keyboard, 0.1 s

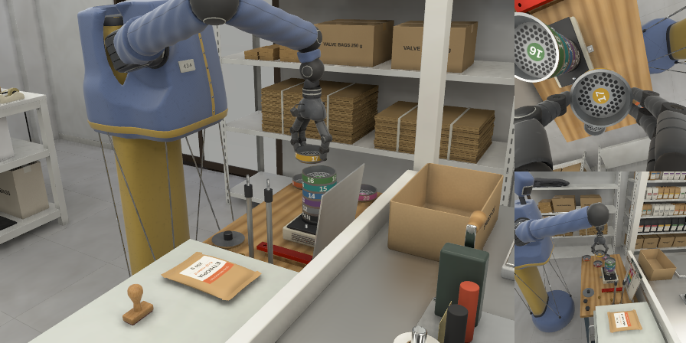R 157 563 1646, -1 100 0, -56 0 83, 94, tips 0 -59 177, 15 58 178, -15 57 178. Base. Camera 1556, -1 36 93, 100 4 0

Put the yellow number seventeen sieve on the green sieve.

> d10 r12 s21 q1 x15
